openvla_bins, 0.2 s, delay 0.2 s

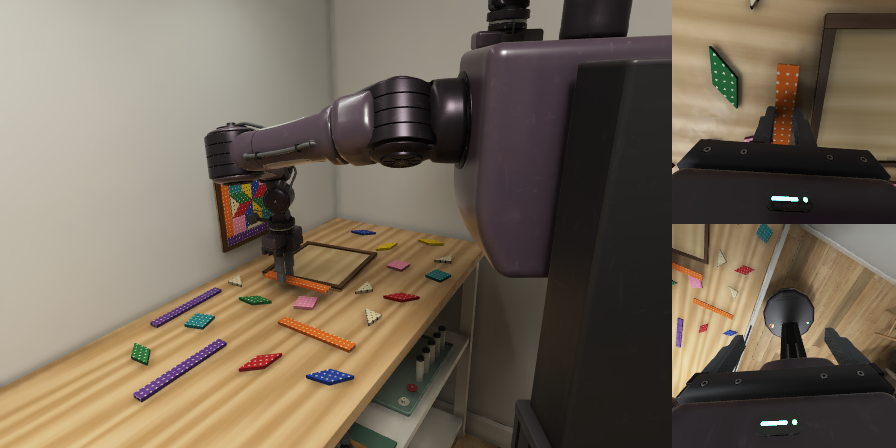R 303 -223 773, 4 94 33, 100 -1 -7, 110. L -132 132 1095, 4 94 33, 53 -29 79, 24. Base. Camera 528, -4 -94 -33

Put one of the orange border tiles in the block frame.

128 128 128 128 128 128 255 130 125 148 128 124 127 0 128 128 128
